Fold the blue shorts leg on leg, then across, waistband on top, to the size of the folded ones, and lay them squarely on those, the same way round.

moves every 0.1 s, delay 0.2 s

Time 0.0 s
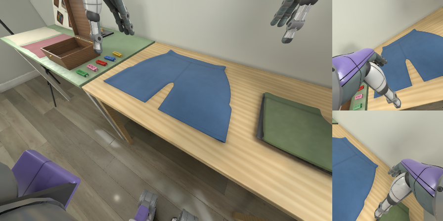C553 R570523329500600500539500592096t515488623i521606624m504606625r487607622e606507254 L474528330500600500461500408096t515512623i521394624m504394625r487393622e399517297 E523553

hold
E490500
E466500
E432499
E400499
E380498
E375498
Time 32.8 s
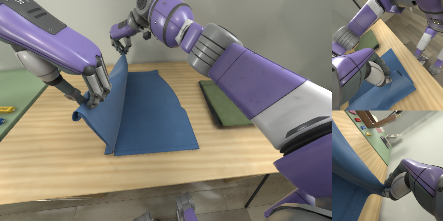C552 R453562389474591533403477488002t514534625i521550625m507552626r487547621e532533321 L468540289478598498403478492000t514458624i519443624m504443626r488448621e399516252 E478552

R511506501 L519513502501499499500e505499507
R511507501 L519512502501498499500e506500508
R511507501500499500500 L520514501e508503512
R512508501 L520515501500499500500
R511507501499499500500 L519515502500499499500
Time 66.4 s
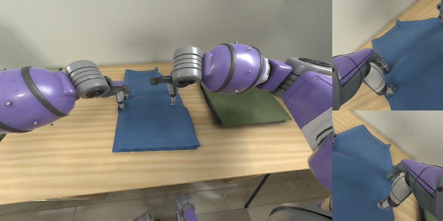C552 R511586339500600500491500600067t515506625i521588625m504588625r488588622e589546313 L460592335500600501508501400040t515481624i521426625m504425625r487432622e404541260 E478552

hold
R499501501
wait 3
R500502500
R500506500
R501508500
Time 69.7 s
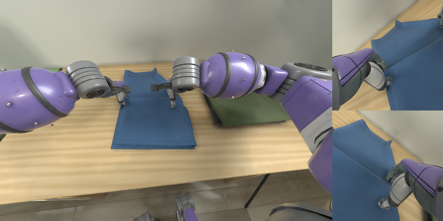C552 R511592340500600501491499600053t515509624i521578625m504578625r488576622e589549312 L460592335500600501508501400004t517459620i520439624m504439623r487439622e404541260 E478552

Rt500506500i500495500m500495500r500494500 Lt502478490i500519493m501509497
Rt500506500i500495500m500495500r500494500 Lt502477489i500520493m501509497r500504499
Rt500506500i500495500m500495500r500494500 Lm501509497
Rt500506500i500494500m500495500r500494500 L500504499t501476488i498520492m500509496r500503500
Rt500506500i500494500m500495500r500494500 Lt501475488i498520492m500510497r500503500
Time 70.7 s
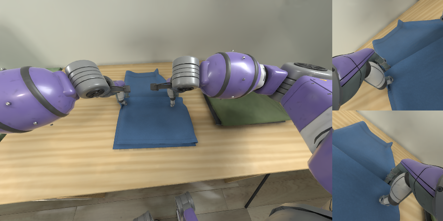C552 R511591340500600500491500600033t515517625i521565626m504564625r488557622e589549312 L460591335500600501508501400002t519460622i526442625m504443625r487445622e404541260 E478552

Rt500509499i500492499m500495500r500495500 Lt500471485m500510495r500503500
Rt500504499i500494500m500495500r500494500
Ri500493500m500495500 Li496521491m500511495
R501503500i500493500m500494500
Ri500492498m500494500 Lr500502499
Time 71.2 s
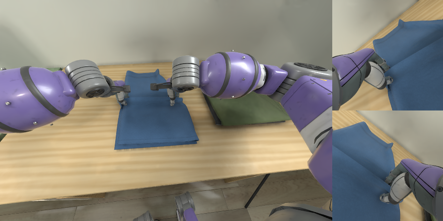C552 R511591340500600500491500600020t515521625i521556626m504557626r488548622e589549312 L460591335500600501508501400002t517460623i523442625m505444625r487447623e404541260 E478552

Ri500493498m500494499
R500504500m500494499 Lt503470485r500502499
Rt500512499i499495498m500498499 L499504500
Rt501525494i498488495m500495497 Li499522490
Rt503538487i497481490m501491494
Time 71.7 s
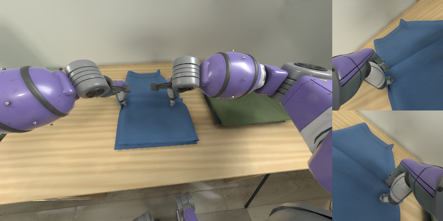C552 R511592340500600500491500600013t516521624i522548625m504550626r488547622e589549312 L460591335500600501508501400002t517460623i521442626m504444625r487448622e404541260 E478552

Rt504538485i496480489m501489494
Ri496481490m501490495 L499504500
R501503501t504536485m500490495 Li502522491
Rm500489494
Rt504536485 Lr500502500
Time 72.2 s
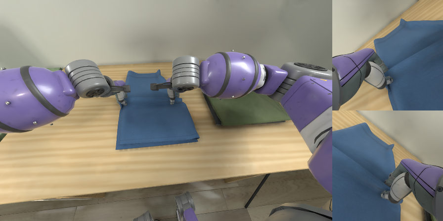C552 R511591340500600500491500600004t515529624i522547625m505548625r488547622e589549312 L460591335500600501508501400001t517460623i518443625m504445624r487449622e404541261 E478552

Rm500489495
Lt501469484m500510496
hold
Rm499489494
Li498522490r501502499
L500504499
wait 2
R500503500
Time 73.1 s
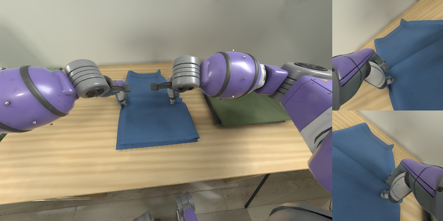C552 R511591340500600500491500600003t516529624i522547625m507548625r488547622e589548312 L460591335500600501508501400001t519461623i522444626m504446625r487450622e404541260 E478552

hold
hold
hold
hold
hold
hold
R500504500
hold
hold
R500503500
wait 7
R501502500 L500502500
R501500500 L500500500499499500500
R500496500501500500500t504536485 L500497499
R500493500 L500493499500500500500
R500489500502500500500 L500489500501500500500t501468484
R500487500502500500500 L500487500502500500500
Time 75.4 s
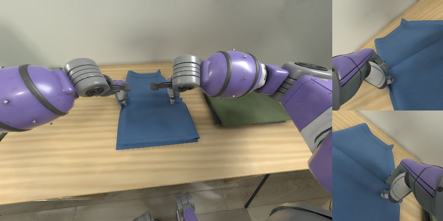C552 R511590339500600501491499600003t516529624i522547625m507548625r488547622e589548312 L460590335500600500509500400001t519461623i522444626m504446625r487450622e405540260 E478552

R500485500502500500500 L500485499502500500500m501510495
R500484500502500500500 L500484499502500500500i497523490
R500483500503500500500 L500483500503500500500
R500484499 L500484500503500500500r500502500
R500485499502500500500 L500485500502500500500e498489499
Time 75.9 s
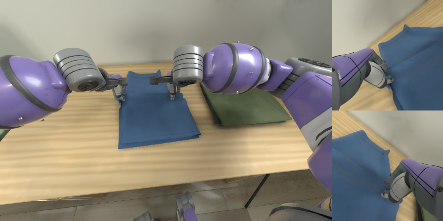C552 R511583340500600504491496600003t516529624i522547625m507548625r488547622e589546313 L460583335500600503509503400000t519460623i522443626m505446625r488450622e404538260 E478552

R500486500502500500500 L500486500502500501500t501468483e499490500
R501488500502500500500 L500488500
R500490500 L500491499501500500500m500510495
R500495500501500500500 L500495500
L499498500
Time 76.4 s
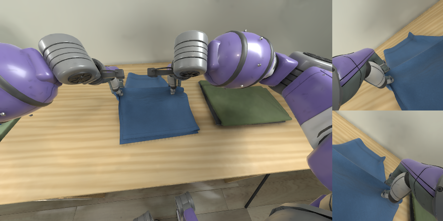C552 R511576339500600508491492599003t516530624i522548625m507548625r488547622e588543314 L460576335499600508509508401000t519460624i521444626m505447625r487451622e403534259 E478552

R501500500 L500499500
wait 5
R500500499
hold
hold
hold
